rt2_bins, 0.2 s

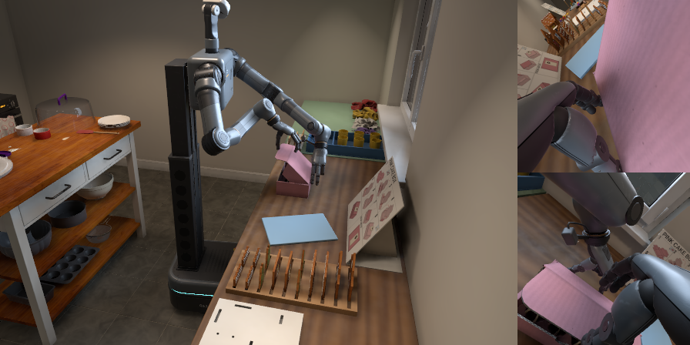R 427 -124 197, 6 -2 -100, 99 -13 6, 71, tips 17 3 124, 28 90 125, 6 92 124, -17 91 121. L 568 -133 57, 0 0 -100, 3 100 0, 96, tips 17 13 121, 29 -106 123, 6 -107 125, -13 -40 67. Base. Camera 449 -1839 891, -8 90 -44, 99 10 2

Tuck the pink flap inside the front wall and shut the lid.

0 130 128 120 128 121 128 84 128 135 128 128 125 128 128 127 128 128 128 128 128 128 128 128 128 128 1 128 128 128 128 128 128 128 128 128 128 128 128 128 128 128
